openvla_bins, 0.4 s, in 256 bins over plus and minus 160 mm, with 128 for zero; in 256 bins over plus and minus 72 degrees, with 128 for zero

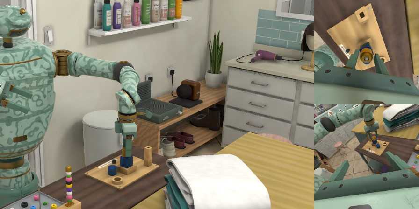R -465 -7 1648, 87 37 32, 14 44 -89, 110. L -113 171 1715, -4 94 33, 25 33 -91, 45. Camera 822, 4 -94 -33

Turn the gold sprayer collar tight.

128 128 128 128 128 128 255 128 128 128 131 50 101 103
